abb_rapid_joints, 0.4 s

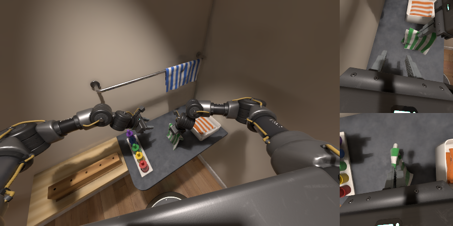R joints 64 29 -87 103 -63 -40 124, 525 -126 124, 37 18 -91, 45 -89 0, 3. L joints 68 29 -86 104 -43 -26 73, 551 27 206, 36 -55 -75, -92 -35 -18, 49. Torso joints 879. Base. Head -11 49. Camera 127 -15 772, 65 -13 -75, -20 -98 0
T_ROB_R: MoveAbsJ [63.6,28.8,-87.2,103.0,-63.3,-40.5,124.0], vmax, fine, tool0;
T_ROB_R: g_MoveTo 3.3;
T_ROB_L: MoveAbsJ [67.6,28.8,-86.0,103.8,-43.2,-26.4,72.6], vmax, fine, tool0;
T_ROB_L: g_MoveTo 49.1;
Set_torso [878.7];
Set_base [0.0,0.0,0.0];
Set_head [-11.4,48.8];

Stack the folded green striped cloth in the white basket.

T_ROB_R: MoveAbsJ [66.8,30.4,-86.6,106.4,-68.6,-39.4,130.2], vmax, fine, tool0;
T_ROB_R: g_MoveTo 0.0;
T_ROB_L: MoveAbsJ [67.6,28.7,-86.1,103.8,-43.1,-26.4,72.4], vmax, fine, tool0;
